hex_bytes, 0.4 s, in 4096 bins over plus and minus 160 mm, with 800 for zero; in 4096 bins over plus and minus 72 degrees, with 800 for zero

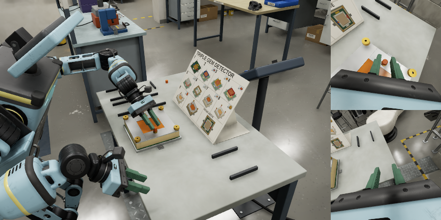R -93 581 516, 75 64 18, 24 0 -97, 34. L -80 661 908, 54 68 -49, -68 0 -74, 26. Base. Camera 749, -3 54 84, 100 5 0

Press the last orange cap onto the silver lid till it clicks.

800800800800800800B108997FD76D800800800C41800800800
